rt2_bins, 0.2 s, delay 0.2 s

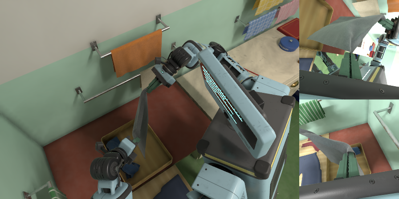R 495 20 421, 35 74 -58, 90 -43 -1, 2. L 392 260 424, 6 -79 -61, -18 -61 77, 2. Base. Camera 142 491 1220, 33 -45 -83, -83 -56 -3

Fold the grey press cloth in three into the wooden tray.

0 128 128 128 128 128 128 255 128 128 128 128 128 128 255 128 128 128
